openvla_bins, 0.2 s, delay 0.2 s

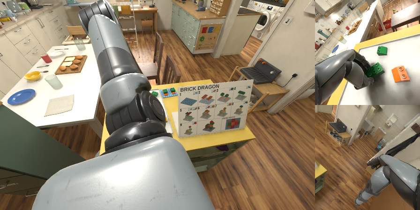R 547 69 193, 0 66 75, 95 -25 21, 96, tips 17 -13 122, 29 106 123, 6 107 125, -18 107 121. L -174 -13 837, 0 66 75, 76 49 -44, 26, tips 16 -25 123, 25 -67 125, 6 -68 124, -13 -40 64. Base. Head 71 49. Camera 1510, 0 -66 -75

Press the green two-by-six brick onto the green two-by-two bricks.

128 128 128 128 128 128 255 128 128 128 128 128 128 128 128 128 128 128 128 145 108 132 128 135 137 29 128 128 128 128 128 128 128 128 128 128 128 127 128 128 128 128 128
